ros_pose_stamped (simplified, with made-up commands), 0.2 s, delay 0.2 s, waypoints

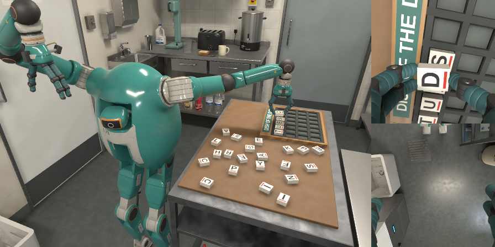R 369 -40 387, 0 0 -100, 0 100 0, 126, tips 0 -75 146, 12 74 147, -12 74 147. L -416 610 86, 3 0 -100, -20 98 0, 36, tips 0 27 145, 12 -26 146, -12 -26 147. Base. Camera 903 702 679, -80 -38 -47, -42 91 -2
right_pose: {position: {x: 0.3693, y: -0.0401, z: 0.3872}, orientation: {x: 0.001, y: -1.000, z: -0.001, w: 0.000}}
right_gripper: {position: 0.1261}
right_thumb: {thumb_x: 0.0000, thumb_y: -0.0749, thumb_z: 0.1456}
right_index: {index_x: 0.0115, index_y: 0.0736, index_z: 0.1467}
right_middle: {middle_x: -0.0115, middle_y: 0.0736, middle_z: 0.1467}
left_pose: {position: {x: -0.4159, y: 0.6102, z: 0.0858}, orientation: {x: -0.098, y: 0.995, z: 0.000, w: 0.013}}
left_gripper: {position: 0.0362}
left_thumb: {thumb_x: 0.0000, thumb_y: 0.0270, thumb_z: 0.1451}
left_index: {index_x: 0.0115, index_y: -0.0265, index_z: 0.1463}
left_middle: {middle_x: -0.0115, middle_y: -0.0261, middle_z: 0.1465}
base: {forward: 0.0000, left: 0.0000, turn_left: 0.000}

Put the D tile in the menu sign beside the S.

right_pose: {position: {x: 0.3694, y: -0.0397, z: 0.3868}, orientation: {x: 0.000, y: -1.000, z: 0.000, w: 0.000}}
left_pose: {position: {x: -0.4741, y: 0.6160, z: 0.0696}, orientation: {x: -0.038, y: 0.999, z: 0.010, w: 0.000}}
left_gripper: {position: 0.0209}
left_thumb: {thumb_x: 0.0000, thumb_y: 0.0197, thumb_z: 0.1436}
left_index: {index_x: 0.0115, index_y: -0.0200, index_z: 0.1453}
left_middle: {middle_x: -0.0115, middle_y: -0.0191, middle_z: 0.1455}
base: {forward: 0.0005, left: -0.0004, turn_left: 0.000}
